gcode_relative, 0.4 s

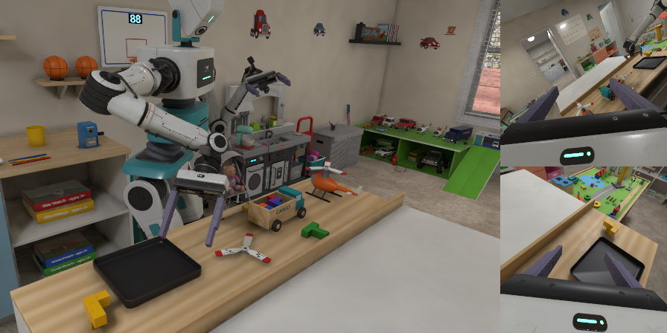R 287 -619 116, -4 -74 -67, -100 6 0, 105. L 379 172 373, 48 -87 -11, -84 -42 -33, 128. Base. Camera 547 -1340 574, -15 93 -34, 98 18 6

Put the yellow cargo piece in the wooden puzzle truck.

T1 G91 G1 X-62.5 Y-93.5 Z-5.4 A0.6 B0.0 C-18.2 S108.2
